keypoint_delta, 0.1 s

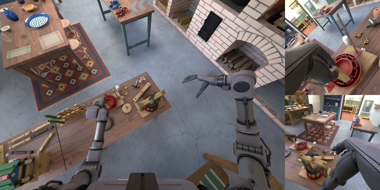R 292 523 245, -42 87 -25, -51 0 86, 96, tips 15 -12 123, 26 105 124, 5 106 125, -16 106 122, -40 102 103. L -334 823 229, 0 100 3, 19 3 -98, 6, tips 15 -36 124, 21 -57 126, 5 -56 125, -12 -43 55, -28 -40 51. Base. Head 0 69. Camera 981, 0 93 36, 100 0 0

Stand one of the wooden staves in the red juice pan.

R500500500t500500500 L500503500499501507502501496t502481493i499511496m500510495r500500500l500500500 B500500500
